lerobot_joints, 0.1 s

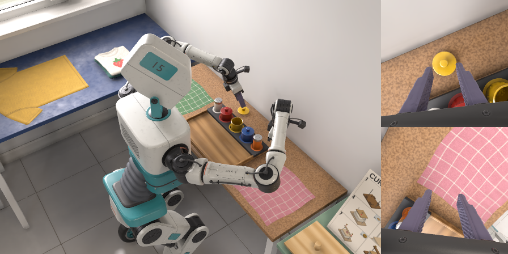R joints 103 51 -84 95 -80 105 -75, 469 -275 132, -1 0 -100, -86 -51 0, 49. L joints 108 30 -104 92 -90 72 -129, 568 111 78, 33 -7 -94, -21 -98 0, 44. Torso joints 215. Base. Camera -419 -1141 1512, 34 61 -71, 86 -51 -3
{"right_j1.pos": 103.1, "right_j2.pos": 50.8, "right_j3.pos": -84.1, "right_j4.pos": 94.9, "right_j5.pos": -79.7, "right_j6.pos": 105.3, "right_j7.pos": -74.7, "right_grip.pos": 38, "left_j1.pos": 108.2, "left_j2.pos": 29.8, "left_j3.pos": -103.7, "left_j4.pos": 92.5, "left_j5.pos": -89.9, "left_j6.pos": 72.2, "left_j7.pos": -128.9, "left_grip.pos": 35, "t1.pos": 214.5, "forward.pos": 0.0, "left.pos": 0.0, "turn_left.pos": 0.0}

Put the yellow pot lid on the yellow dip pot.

{"right_j1.pos": 103.1, "right_j2.pos": 50.8, "right_j3.pos": -84.1, "right_j4.pos": 94.9, "right_j5.pos": -79.8, "right_j6.pos": 105.2, "right_j7.pos": -74.7, "right_grip.pos": 39, "left_j1.pos": 105.8, "left_j2.pos": 29.1, "left_j3.pos": -104.6, "left_j4.pos": 91.1, "left_j5.pos": -91.8, "left_j6.pos": 70.2, "left_j7.pos": -129.1, "left_grip.pos": 35, "t1.pos": 214.5, "forward.pos": -0.1, "left.pos": 0.0, "turn_left.pos": 0.0}
